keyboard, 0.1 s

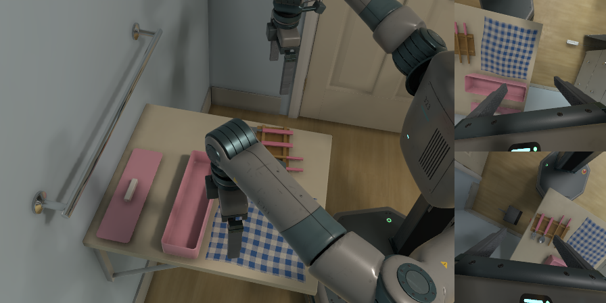R 158 848 961, 0 100 0, 14 0 -99, 128. L 17 840 482, 0 100 0, 14 0 -99, 128. Base. Camera 1057, 1 78 63, 100 -2 0

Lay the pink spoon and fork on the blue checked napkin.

B 9 14 -1.6
